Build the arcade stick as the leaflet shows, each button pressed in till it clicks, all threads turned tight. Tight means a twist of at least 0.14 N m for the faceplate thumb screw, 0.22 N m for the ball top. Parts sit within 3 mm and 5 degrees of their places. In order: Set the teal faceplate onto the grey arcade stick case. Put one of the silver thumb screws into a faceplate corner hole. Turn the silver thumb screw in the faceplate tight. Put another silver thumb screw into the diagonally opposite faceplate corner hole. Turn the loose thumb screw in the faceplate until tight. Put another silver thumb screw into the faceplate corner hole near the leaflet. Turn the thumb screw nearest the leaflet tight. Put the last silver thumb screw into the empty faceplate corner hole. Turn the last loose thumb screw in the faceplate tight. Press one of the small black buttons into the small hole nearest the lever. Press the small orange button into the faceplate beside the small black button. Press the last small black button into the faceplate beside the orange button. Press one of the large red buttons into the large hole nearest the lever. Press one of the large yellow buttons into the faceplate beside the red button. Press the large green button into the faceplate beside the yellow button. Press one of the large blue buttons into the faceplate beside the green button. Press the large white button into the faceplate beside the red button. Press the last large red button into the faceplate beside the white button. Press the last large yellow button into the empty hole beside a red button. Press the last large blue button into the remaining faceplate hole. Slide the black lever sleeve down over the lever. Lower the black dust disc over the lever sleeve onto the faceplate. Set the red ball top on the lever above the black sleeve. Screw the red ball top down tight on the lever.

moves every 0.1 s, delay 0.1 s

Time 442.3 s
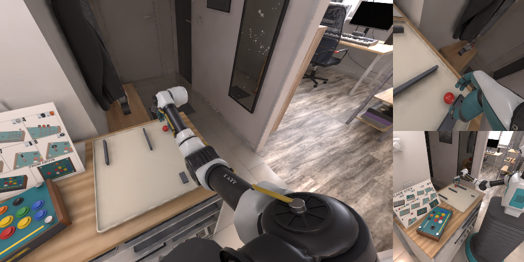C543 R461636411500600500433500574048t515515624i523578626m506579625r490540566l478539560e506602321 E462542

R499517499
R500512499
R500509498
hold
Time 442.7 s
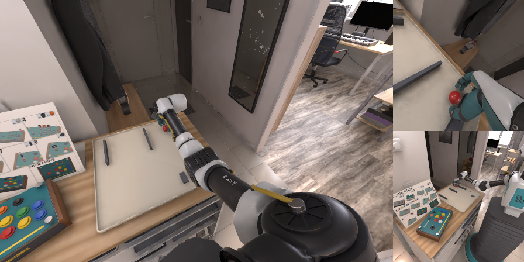C544 R460644412500600500433500574048t515515624i523578626m506579625r490540566l478539560e506603321 E462542

hold
hold
R500498498t500512500i500487500m500488500
hold
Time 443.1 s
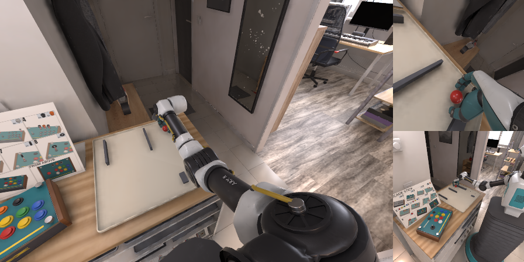C543 R460646412500600500433500574048t515515624i523578626m506579625r490540566l478539560e506603320 E462542

Rt500508500i500495499m500492500
Rt500504499i500497499m500498499r500500499l500500499
Rt501508498i500496498m500498498r500500497l501500497
Rt501511498i499494499m500496498
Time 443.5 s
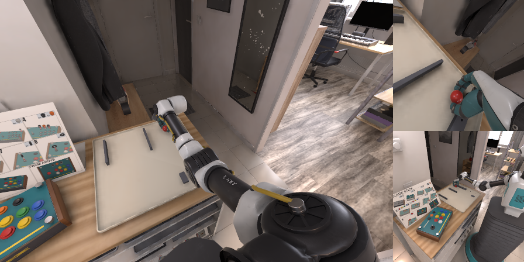C543 R460646411500600500433500574030t515524624i524569625m506569625r490540566l478539560e506603320 E462542

Rt501510498r500500497
Ri499495499m500495499r500500497l501500497
Ri500494499r500500497
Rr500500497
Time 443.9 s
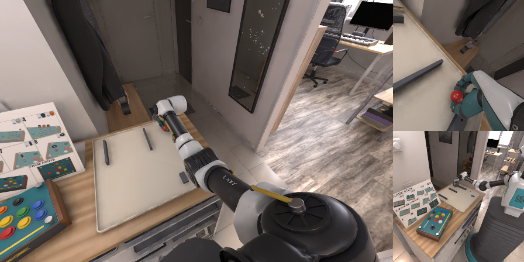C543 R460646411500600500433500574028t515526624i523568625m506569625r490540562l479539556e506603320 E462542

Rt501510498r500500497l500500498
R500495499
R500483499r500501497l500500498
R500468498501499499500
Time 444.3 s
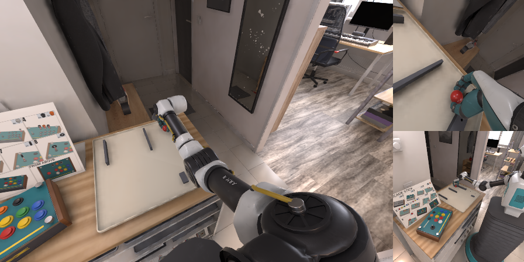C544 R460645411500600500433500574027t515526624i524568625m506569625r490540559l479539554e506603320 E462542

R502455496501494499500
R506451494500488500500r499501499l500501499
R511455491499483500500
R514463487499481500500
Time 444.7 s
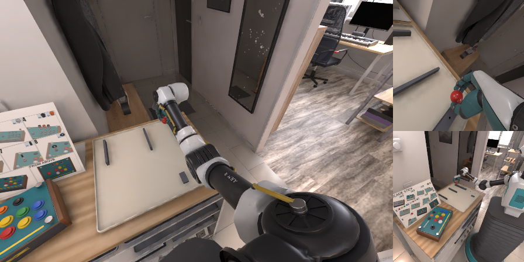C543 R462629410500600501426500567027t515526624i524568625m506569625r490541557l479540552e507601322 E462542

R517472484500481500500r500501499l500501499
R519477483500481500500
R521483481499481500500
R522486481499480500500
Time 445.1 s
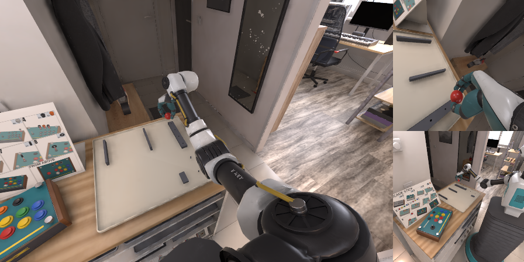C544 R468619405501600501411500546027t515526624i524568625m506569625r490542556l478541551e514600326 E462542

R522490481499480500500
R521492481499481500500
R520496482499481500500
R519500483499481500500
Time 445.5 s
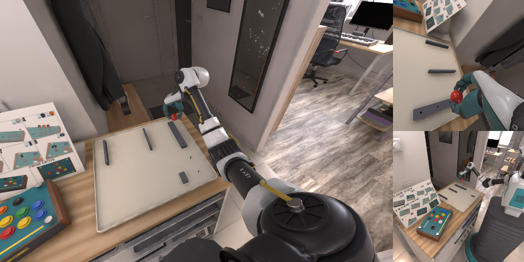C544 R477615398501600501402500521027t515526624i524568625m506569625r490542556l478541551e524600327 E462542

R516506486499481500500
R511508489500483500500
R506507493500489501500
hold
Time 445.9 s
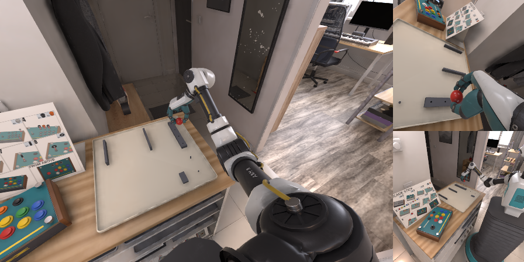C544 R482618393500600501400500497027t515526624i524568625m506569625r490542556l478541551e530600328 E462542

hold
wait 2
B500500504
B500500511
B500500520
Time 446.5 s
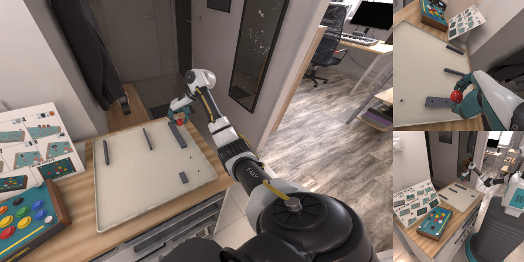C543 R482619393500600500400500496027t515526624i524568625m506569625r490542556l478541551e531600328 E462542

B500500529
B500500538
B500500545
R500498498500500499500 B500500552
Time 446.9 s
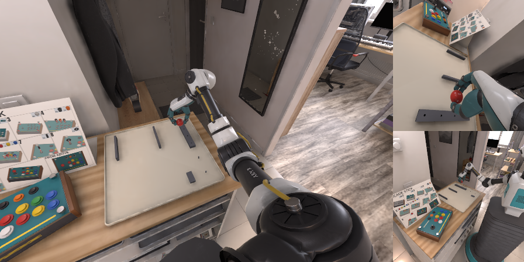C543 R482619393500600500400500496027t515526624i524568625m506569625r490542556l478541551e531600328 E462542

B500500559
B500499565
B499499569
R500498499 B499500574
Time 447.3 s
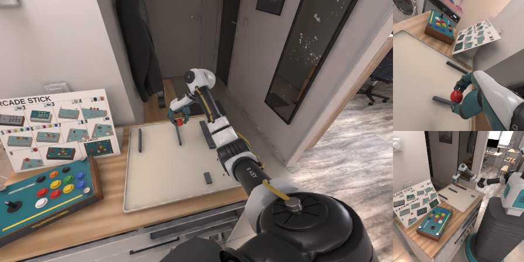C543 R483619393501600500400501496027t515526624i524568625m506569625r490542556l478541551e531600328 E462542

B500500580
B500500582
Rt502510498i498494499r500501499l500501500 B500500584
B500500585
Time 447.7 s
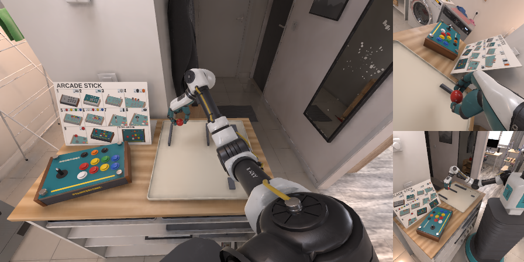C543 R482619393500600500400501496027t515526624i524568625m506569625r490542556l478541551e531600328 E462542

B500500586
B500500585
Rm500497500 B499499584
B499499581
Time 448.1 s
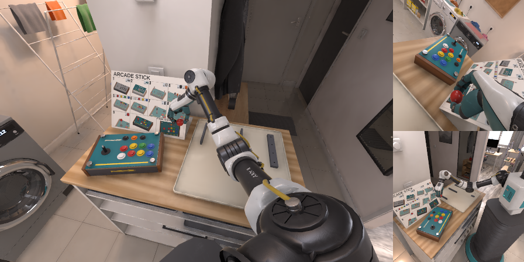C544 R483619393501600500400501496027t516525624i523568626m506568625r490543556l478542551e531600328 E462542

B500500577
B500500573
B500500568
B500500562
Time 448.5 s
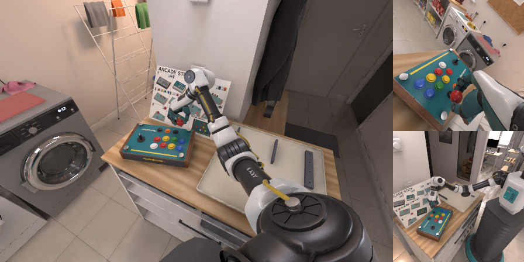C544 R483619393501600500400501496027t516526624i523568626m506569626r490543556l478542551e531600328 E462542

B500500557
B500500550
B500500542
B500500533
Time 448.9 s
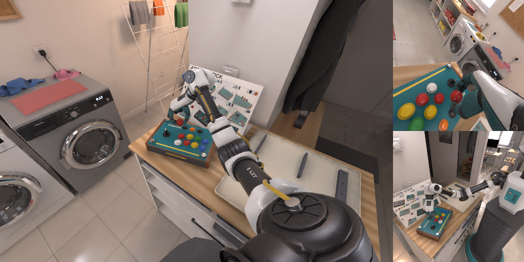C544 R483619393501600500400501496027t516526624i523568626m506569626r490543556l478542551e531600328 E462542

B500500525
Rt500510498i500493498 B500500517
B499500509
hold
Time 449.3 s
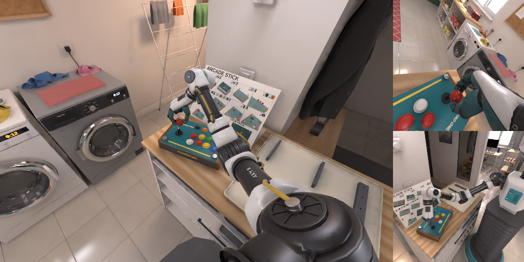C544 R483619393501600500400501496027t516526624i523568626m506569626r490543556l478542551e531600328 E462542

hold
hold
hold
hold
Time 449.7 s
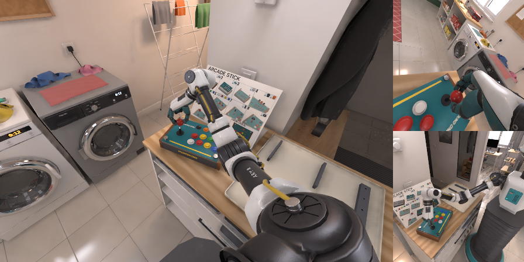C543 R483619393500600500400501496027t514525624i524567625m506569626r490543556l478542551e531600328 E462542

hold
hold
R499501498
R497504498500500501500
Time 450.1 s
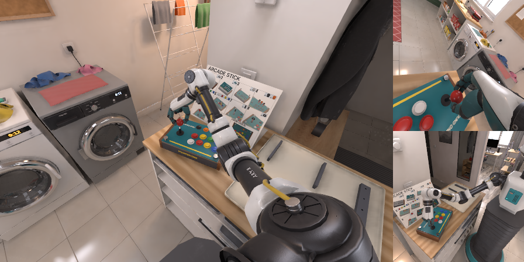C544 R482619393500600500400500496027t514525624i524567625m506569626r490543556l478542551e531600328 E462542

hold
hold
hold
R500501498
R500504498t503510497m500496498
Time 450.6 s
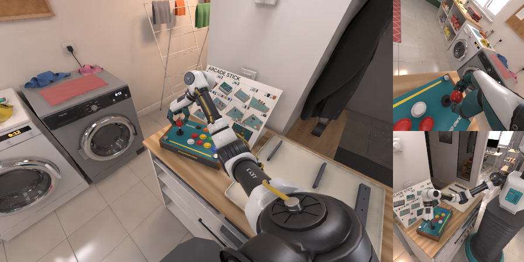C544 R482620393500600500400500496027t514525624i524567625m506569626r490543556l478542551e531601328 E462542

R499505498
R499503499
hold
R500500498
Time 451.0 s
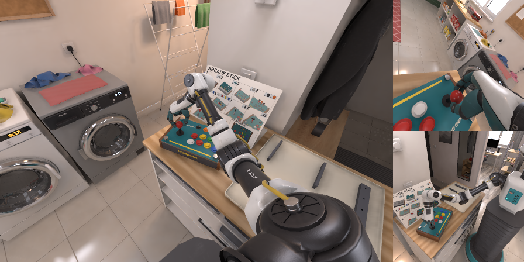C543 R482622393500600500400500496027t516525624i524567625m507568625r490543556l478542551e531602327 E462542

hold
hold
hold
R500499499t501515497i498492498m500495499
R500500499t501516497
